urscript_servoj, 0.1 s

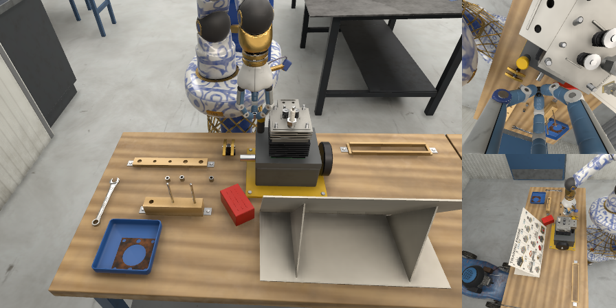R joints -41 11 -8 117 2 52 19, 377 207 953, 1 0 -100, 98 21 1, 7, tips 0 -12 146, 10 5 146, -10 6 146. Torso joints 489. Base. Camera 1024 341 1450, -68 -22 -70, -26 96 -4
servoj([-0.7095, 0.1899, -0.1446, 2.0391, 0.0335, 0.9079, 0.3393])
rq_move(242)
set_thumb([0.000, -0.012, 0.146])
set_index([0.010, 0.005, 0.146])
set_middle([-0.010, 0.006, 0.146])
set_torso([0.489])
set_base([0.000, 0.000, 0.0000])

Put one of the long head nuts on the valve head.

servoj([-0.7686, 0.1634, -0.1087, 1.9683, 0.0264, 1.0093, 0.4394])
rq_move(255)
set_thumb([0.000, -0.001, 0.139])
set_index([-0.005, -0.003, 0.137])
set_middle([0.006, -0.004, 0.136])
set_base([0.000, 0.000, 0.0004])
